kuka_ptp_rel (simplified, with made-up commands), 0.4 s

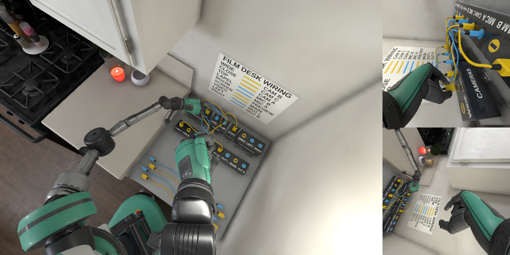R joints 112 -10 -29 68 54 -97 -43, 473 119 597, 74 2 -67, -3 100 0, 16, tips 15 25 124, 15 68 125, 7 44 74, -10 40 66, -21 39 59. L joints 53 48 -38 59 97 -34 -96, 710 411 98, 71 24 -67, -47 86 -19, 7, tips 13 -31 125, 15 -60 126, 7 -45 63, -10 -44 56, -22 -42 50. Torso joints 289. Base. Camera 351 68 1028, 25 26 -93, 85 -52 8

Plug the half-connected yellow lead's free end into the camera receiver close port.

R: PTP_REL {A1 0.03, A2 -0.04, A3 -0.02, A4 -0.05, A5 -0.01, A6 0.02, A7 0.00}
R: GRIP(15.9)
L: PTP_REL {A1 -0.36, A2 -0.14, A3 0.29, A4 -0.24, A5 0.36, A6 0.11, A7 -0.75}
L: GRIP(0.0)
